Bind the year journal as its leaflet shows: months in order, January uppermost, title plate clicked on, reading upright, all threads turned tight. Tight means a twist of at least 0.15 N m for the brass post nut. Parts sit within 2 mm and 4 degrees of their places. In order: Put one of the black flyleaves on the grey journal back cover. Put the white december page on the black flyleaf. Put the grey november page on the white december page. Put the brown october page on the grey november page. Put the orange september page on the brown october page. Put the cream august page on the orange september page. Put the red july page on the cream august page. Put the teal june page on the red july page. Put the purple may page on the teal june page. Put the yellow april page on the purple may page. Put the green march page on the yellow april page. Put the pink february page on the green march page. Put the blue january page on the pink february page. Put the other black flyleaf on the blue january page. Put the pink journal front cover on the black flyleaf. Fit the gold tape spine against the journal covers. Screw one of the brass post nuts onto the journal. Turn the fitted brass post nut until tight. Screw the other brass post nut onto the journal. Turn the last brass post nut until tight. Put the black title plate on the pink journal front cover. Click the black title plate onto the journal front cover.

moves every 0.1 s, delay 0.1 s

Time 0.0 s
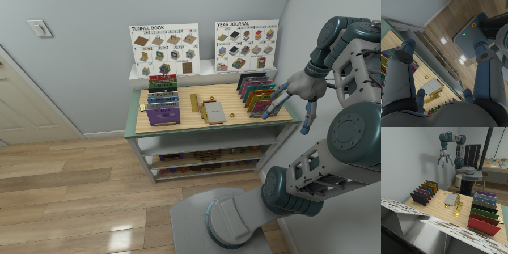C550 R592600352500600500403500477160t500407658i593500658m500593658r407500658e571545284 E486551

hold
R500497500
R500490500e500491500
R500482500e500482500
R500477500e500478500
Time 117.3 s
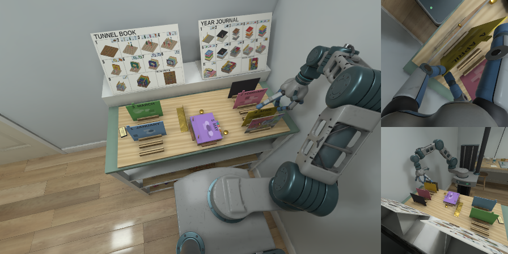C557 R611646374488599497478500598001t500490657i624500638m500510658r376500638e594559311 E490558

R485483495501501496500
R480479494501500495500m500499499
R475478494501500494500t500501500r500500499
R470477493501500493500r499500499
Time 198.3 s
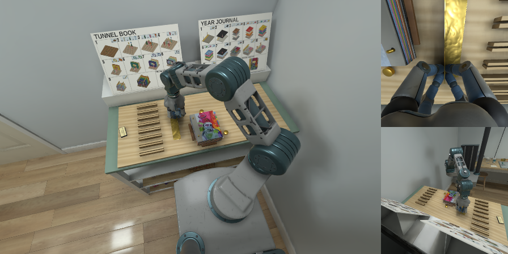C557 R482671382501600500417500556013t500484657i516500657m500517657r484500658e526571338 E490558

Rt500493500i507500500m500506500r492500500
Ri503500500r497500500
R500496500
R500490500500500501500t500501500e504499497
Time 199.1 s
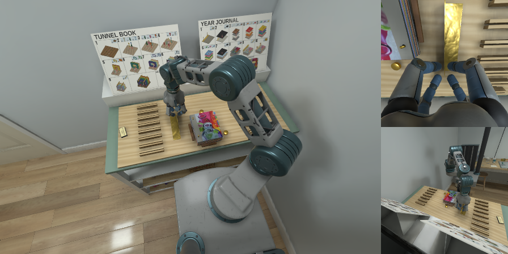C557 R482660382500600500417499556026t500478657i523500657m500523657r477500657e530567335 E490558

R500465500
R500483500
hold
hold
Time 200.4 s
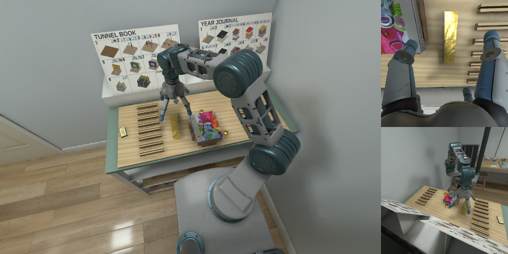C557 R482651382500600500417500556160t500408658i615500646m500591658r385500646e531564334 E490558

Rr491500492
R499496502499497500500t500512500m500489500
R498490504499490500500t500513500m500488500
R496490505498483501500t500512500m500489500
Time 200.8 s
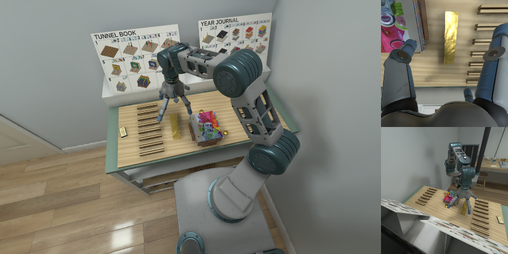C557 R481649383500600499414500551150t500416658i624500638m500585658r377500638e531564335 E490558

R496495505498478501500t500511500m500490499
R498505506498474500500t500512500m500489499e496508508
R499517507499470500500t500512500m500489500e496514508
R500527507499470500500t500512500m500488500
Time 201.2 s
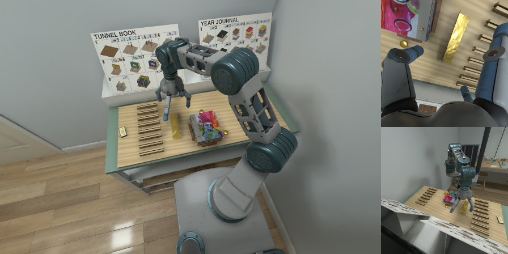C557 R480650386500600496401500514123t500430657i624500638m500573657r376500638e529567338 E490558

R501534507499475500500t500512500m500487500
R500536505499482500500t500512500m500488500
R500532503499489500500t500512500m500488500
R501526500498494500500t500512500m500488500
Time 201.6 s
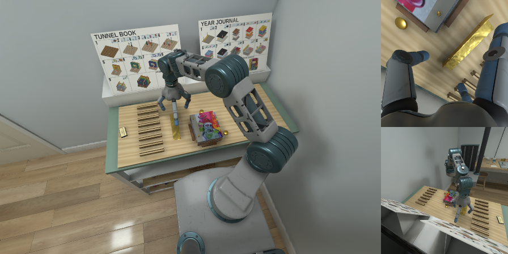C557 R480665388501600494401500485096t500445658i624500638m500559658r376500638e526574343 E490558

R500521500498497500500t500512500m500488500
R500514500t500512500m500488500
Rt500512500m500488500
Rt500512500m500488500
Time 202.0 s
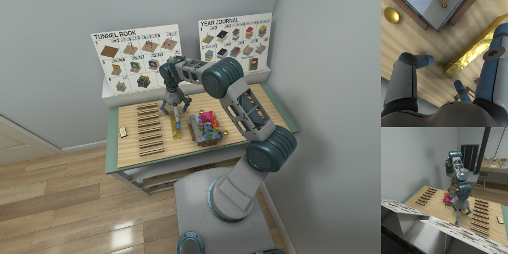C557 R480671388501600492402500483067t500459658i624500638m500546658r376500638e525577345 E490558

R500500500t500512500m500488500
R499500500500499500500t500512500m500488500
R500500500t500512500m500488500
R500500500500500500500t500512500m500487500
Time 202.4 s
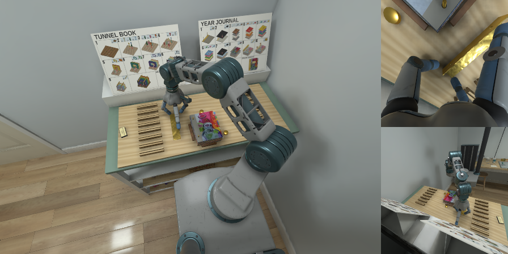C557 R480671388501600492402500482039t500474658i624500638m500532658r376500638e525577345 E490558

Rt500506500m500487500
Rm500492500
Rt500508496i499500501m500489495r501500502
Rt500503500i499500500m500497500r500500501
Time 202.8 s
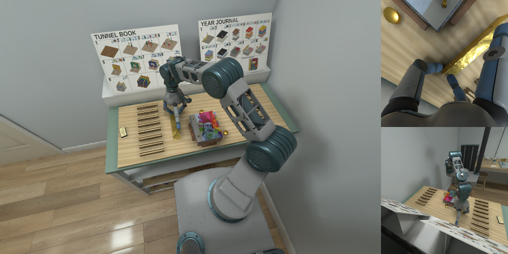C557 R480671388501600492402500482019t500481657i624500638m500520657r376500638e525577345 E490558

Rt500504500i499500500m500496500
Rt500501502i500500499
Rt500504501m500497501
Rt500505500m500496500
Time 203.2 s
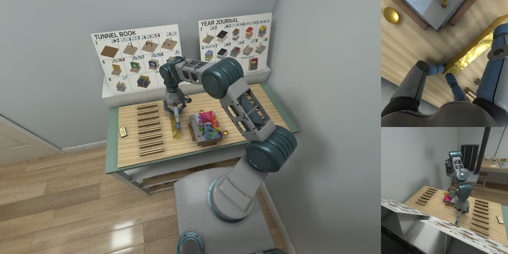C557 R480671388501600492402500482011t500486658i623500638m500516657r376500638e525577345 E490558

Rt500506500i501500500m500495500
Rt500506500m500495500
Rt500505500m500495500
Rm500495500
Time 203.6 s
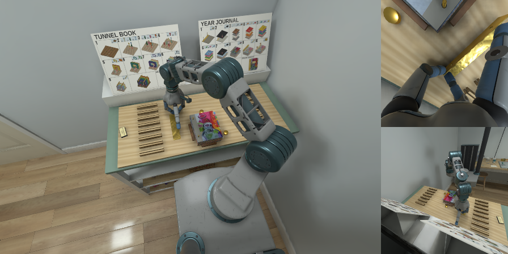C557 R480671388501600492402500482000t500492658i624500638m500511658r376500638e525577345 E490558

R500497500501500500500t500504497i498500501m500494497
R501493499t500502499i498500502m500499499r502500501
R501488498502500501500i497500502m500499498
R501485497503500501500t500501499i497500502r502500502
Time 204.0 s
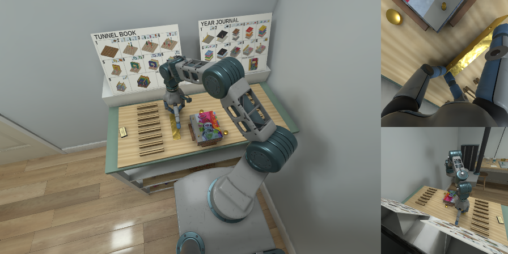C557 R481669387501600494402500482000t500493658i623500639m500511658r378500640e526575343 E490558

R501483495503500500500r502500502
R501482494503500500500
R501481493503500500500
R502482492503500500500e507490486
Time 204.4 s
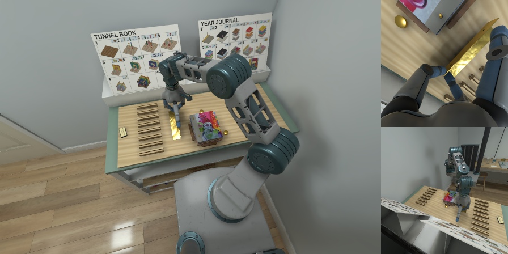C557 R481661385500600499402500482000t500493657i620500641m500511657r379500641e528569338 E490558

R502483491502500501500e509492486
R501485491502500501500
R501487493502500500500
R501491494
